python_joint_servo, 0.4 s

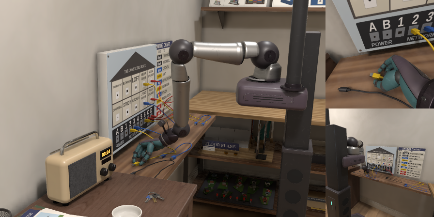R joints -28 88 -12 96 -1 -58 73, 549 189 14, 27 64 -72, 92 -39 0, 14, tips 15 27 124, 15 67 126, 7 43 74, -10 40 66, -21 39 60. Torso joints 865. Base. Camera -43 1598 624, 31 -92 -24, -95 -33 1
arm.servo_j([-0.491, 1.531, -0.213, 1.675, -0.016, -1.014, 1.272])
arm.gripper.move(0.014)
arm.move_thumb(0.015, 0.027, 0.124)
arm.move_index(0.015, 0.067, 0.126)
arm.move_middle(0.007, 0.043, 0.074)
arm.move_ring(-0.010, 0.040, 0.066)
arm.move_little(-0.021, 0.039, 0.060)
torso.move(0.865)
base.move(0.000, 0.000, 0.000)

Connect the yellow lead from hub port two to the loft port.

arm.servo_j([-0.491, 1.533, -0.212, 1.672, -0.014, -1.012, 1.271])
arm.gripper.move(0.006)
arm.move_thumb(0.015, 0.032, 0.124)
arm.move_index(0.015, 0.060, 0.126)
